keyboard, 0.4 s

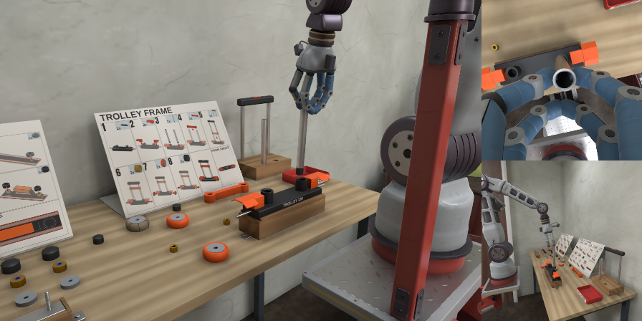R 170 129 912, -9 98 18, 88 -1 48, 12, tips 19 -11 145, 18 16 145, -18 3 145, -18 -5 145. Base. Camera 426, 0 28 96, 100 0 0

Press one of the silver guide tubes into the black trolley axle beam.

> a1 f19 s1 l1 x12
